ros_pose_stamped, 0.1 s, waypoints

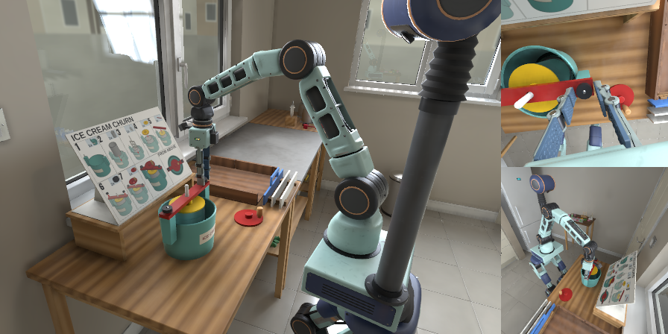R 558 -28 214, 0 0 -100, 31 -95 0, 39. Base. Camera -73 742 687, 46 -79 -40, -86 -51 4
pose: {position: {x: 0.5579, y: -0.0283, z: 0.2141}, orientation: {x: 0.987, y: 0.158, z: 0.001, w: 0.000}}
gripper: {position: 0.0388}
base: {forward: 0.0000, left: 0.0000, turn_left: 0.000}

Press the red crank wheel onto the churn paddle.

pose: {position: {x: 0.5589, y: -0.0283, z: 0.2151}, orientation: {x: 0.987, y: 0.162, z: 0.001, w: 0.000}}
base: {forward: -0.0004, left: -0.0004, turn_left: 0.000}
